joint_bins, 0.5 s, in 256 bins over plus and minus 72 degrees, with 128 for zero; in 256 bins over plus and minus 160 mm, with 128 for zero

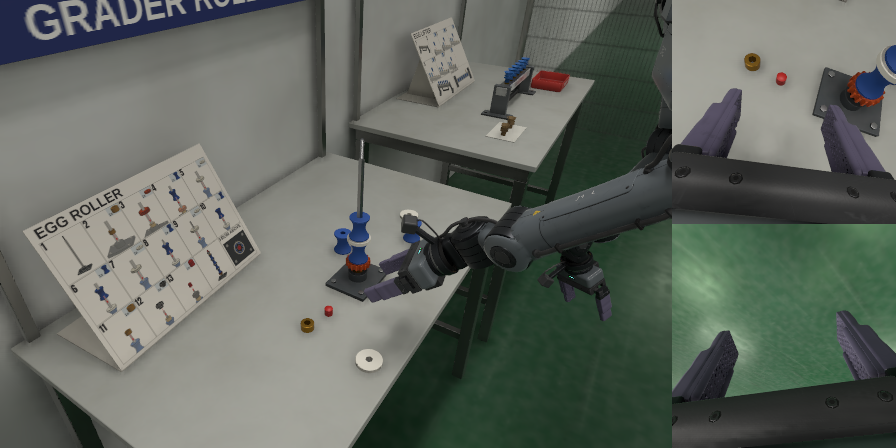R joints -15 -6 -51 76 13 -89 172, 85 63 640, -40 -8 -91, 69 -69 -24, 94. L joints 59 77 -106 105 8 -26 -90, 516 432 869, 77 -2 -64, -2 -100 1, 76. Torso joints 463. Base. Camera 336 1112 1450, 31 -78 -55, -93 -37 0

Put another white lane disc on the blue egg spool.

128 128 128 128 128 128 128 255 116 123 127 113 137 115 146 207 128 128 128 128
